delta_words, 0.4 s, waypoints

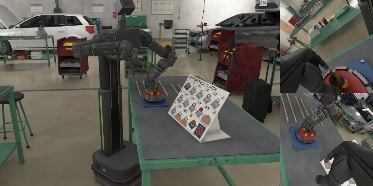R -21 366 1496, -1 100 0, 76 1 65, 21, tips 13 16 104, 13 62 105, 5 36 62, -9 33 56, -18 33 49. L 72 542 1783, 0 100 0, 94 0 35, 29, tips 13 -8 105, 13 -63 106, 5 -36 61, -8 -35 54, -19 -34 48. Base. Camera 1504, 0 31 95, 100 0 0

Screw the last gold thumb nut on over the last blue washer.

R left 2 near 1 tipaway 0t500500500i500500500m500500500r500500500l500500500 L left 32 away 18 tipaway 0 close 13t499489499i500500500m500500500r500500501l501500501 B500500500
